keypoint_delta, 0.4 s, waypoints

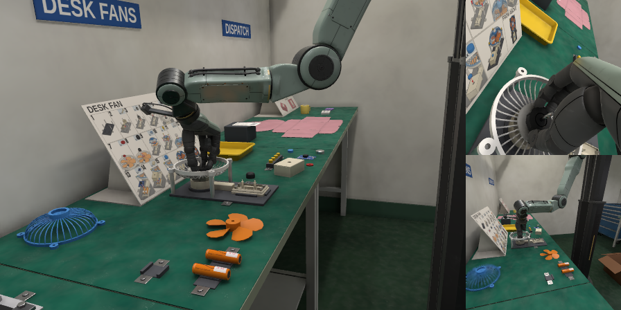R -106 282 985, -1 100 1, 48 0 87, 34, tips 18 28 149, 31 80 150, 8 82 150, -13 52 67. Base. Camera 1156, -1 25 97, 100 6 0

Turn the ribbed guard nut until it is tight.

R500500501505500502499501495t500500500i500501500m500501500r500500500
